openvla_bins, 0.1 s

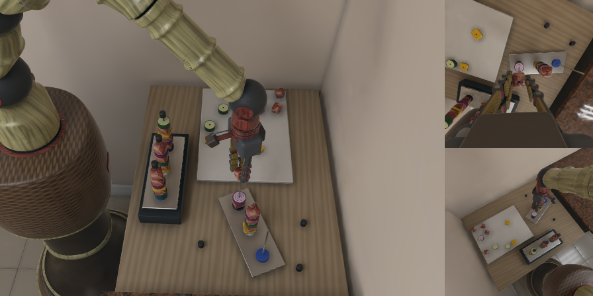R 50 59 1114, -1 58 81, 36 76 -54, 29. Base. Camera 1138, 1 -58 -81

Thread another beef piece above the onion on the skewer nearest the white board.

128 132 134 128 128 128 52 128 128 128
